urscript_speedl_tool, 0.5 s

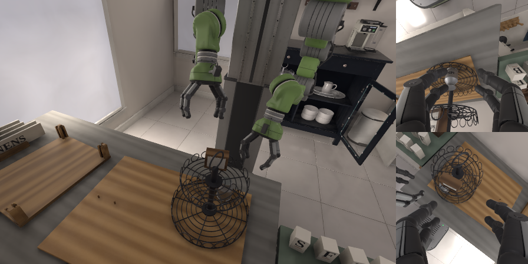R 34 322 542, -2 91 -42, -94 -16 -30, 92, tips 18 -54 147, 18 54 147, -18 54 147, -18 -54 147. L 224 477 507, -25 91 -34, 76 -3 -65, 54, tips 19 35 147, 18 -35 147, -18 -35 147, -18 35 147. Base. Camera 614, 3 59 81, 100 -6 0

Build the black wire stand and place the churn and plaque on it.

halt
